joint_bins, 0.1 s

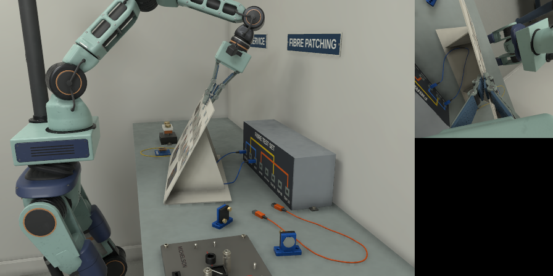R joints -18 40 -39 77 18 100 76, 460 -42 260, -49 7 -87, -86 13 50, 2. Torso joints 406. Base. Camera 226 -1198 460, 19 95 -27, 98 -20 -1

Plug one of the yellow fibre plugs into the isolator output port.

129 129 128 126 127 128 126 0 128 128 128 128
